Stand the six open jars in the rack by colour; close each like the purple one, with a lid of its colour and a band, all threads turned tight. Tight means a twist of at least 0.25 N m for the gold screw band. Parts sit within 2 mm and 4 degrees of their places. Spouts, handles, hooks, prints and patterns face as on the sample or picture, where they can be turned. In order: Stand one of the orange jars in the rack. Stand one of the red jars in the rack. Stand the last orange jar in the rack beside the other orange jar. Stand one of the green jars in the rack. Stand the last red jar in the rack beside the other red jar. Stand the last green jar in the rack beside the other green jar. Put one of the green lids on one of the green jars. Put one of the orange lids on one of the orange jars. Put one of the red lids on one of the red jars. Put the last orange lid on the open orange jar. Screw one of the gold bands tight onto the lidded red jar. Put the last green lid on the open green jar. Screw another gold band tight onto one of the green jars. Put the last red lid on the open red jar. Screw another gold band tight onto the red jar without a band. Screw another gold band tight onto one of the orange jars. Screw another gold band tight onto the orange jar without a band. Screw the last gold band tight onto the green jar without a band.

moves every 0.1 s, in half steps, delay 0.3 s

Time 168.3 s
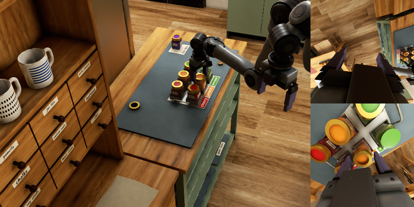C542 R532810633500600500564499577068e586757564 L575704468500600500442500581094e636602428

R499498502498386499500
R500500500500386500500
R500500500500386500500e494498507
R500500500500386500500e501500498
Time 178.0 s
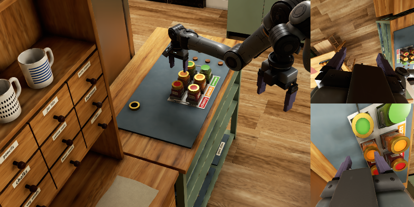C542 R506805648501600500586499449071e568744583 L575704468500600500442500581094e636602428

hold
B504496508
B511489523
B520482541
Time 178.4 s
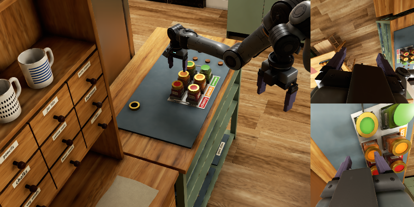C542 R505805648500600500587500450071e568744583 L575704468500600500442500581094e636602428

B527476554
B530473559
B529474557
B524479548
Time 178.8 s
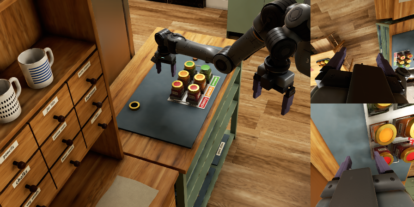C542 R479805633500600500592500460071e549744575 L569704462500600500433500574094e634602428

B517485534
B508493516
hold
hold
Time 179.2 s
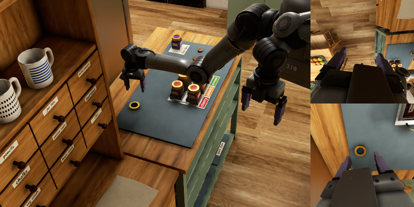C542 R447805607500600500597500474071e524744561 L561704451500600500423500564094e631602428

hold
hold
hold
hold
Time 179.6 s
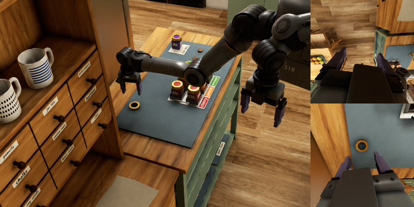C542 R447805606500600500597500475071e524744560 L561704451500600500422500563094e631602428

R500510500500480500500
R499524502500456500500
R501536502500434500500
R503544505500416500500
R501548504499410502500
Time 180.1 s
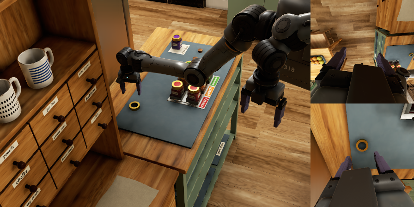C542 R446806606500600500599500486071e524744560 L561704451500600500422500563094e631602428

R501546502499414502500
R502536501500432500500
R500524500500452500500
R498512501500476500500
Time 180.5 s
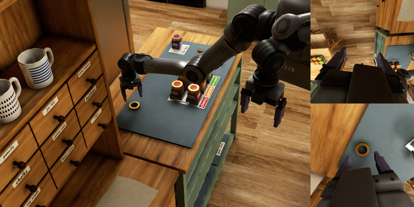C542 R447816607500600500588500547071e524742565 L561704451500600500422500563094e631602428

hold
hold
hold
R500518500
